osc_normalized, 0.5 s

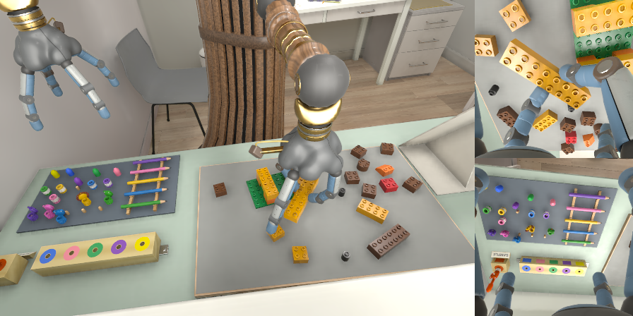R 585 -39 269, 0 0 -100, 0 100 0, 195, tips 0 -110 179, 109 0 179, 0 109 179, -109 0 179. L 438 531 102, 0 1 -100, -14 -99 -1, 26, tips 0 23 177, 128 0 172, 2 -22 177, -130 0 171. Base. Camera 807 642 595, -55 -45 -71, -56 82 -9

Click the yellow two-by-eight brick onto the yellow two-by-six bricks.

[-0.002, 0.004, 0.001, 0.000, 0.000, 0.000, -1.00, 0.000, 0.000, 0.000, 0.000, 0.000, 0.000, 0.000, 0.000, 0.000, 0.000, 0.000, 0.000, -0.102, -0.207, 0.016, 0.001, 0.008, -0.551, 0.89, 0.000, 0.000, 0.000, -0.029, 0.000, 0.013, -0.006, -0.001, 0.000, 0.051, 0.000, 0.028, 0.000, 0.000, 0.000]
